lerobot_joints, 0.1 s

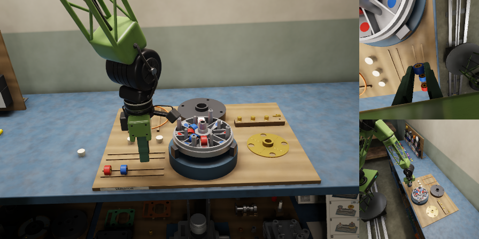R joints 2 29 124 0 27 51, 685 -19 60, 0 0 -100, -80 -60 0, 23. Torso joints 577. Base. Camera 218 -441 538, 71 48 -51, 54 -84 -4
{"j1.pos": 1.8, "j2.pos": 28.8, "j3.pos": 124.0, "j4.pos": 0.5, "j5.pos": 27.1, "j6.pos": 50.7, "grip.pos": 23, "t1.pos": 576.6, "forward.pos": 0.0, "left.pos": 0.0, "turn_left.pos": 0.0}

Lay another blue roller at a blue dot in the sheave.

{"j1.pos": 4.0, "j2.pos": 27.3, "j3.pos": 119.8, "j4.pos": -0.4, "j5.pos": 33.0, "j6.pos": 40.8, "grip.pos": 0, "t1.pos": 576.5, "forward.pos": 0.0, "left.pos": 0.0, "turn_left.pos": 0.0}
